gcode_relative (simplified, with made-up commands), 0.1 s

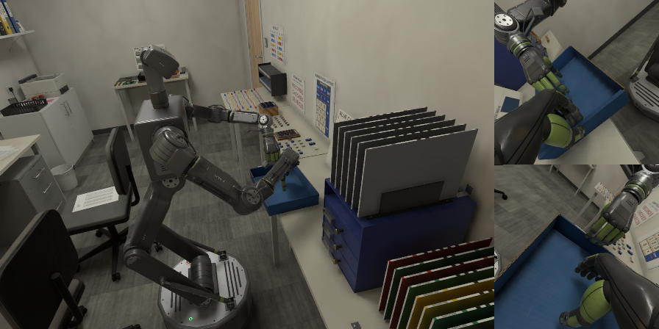R 475 5 47, 0 1 -100, 2 100 1, 76, tips 15 1 124, 21 92 125, 4 92 125, -13 93 122, -27 90 109. L 463 174 66, 1 0 -100, 4 100 0, 6, tips 15 -39 124, 21 -60 124, 4 -60 124, -12 -60 121, -27 -63 109. Base. Camera 180 -1100 834, 11 86 -50, 98 -19 -10

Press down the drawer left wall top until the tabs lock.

T2 G91 G1 X-0.2 Y0.0 Z1.1 A0.0 B0.0 C0.0 S4.8
T2 M100 (thumb) 0.0 2.7 0.0
T2 M100 (little) 0.0 -1.1 0.0
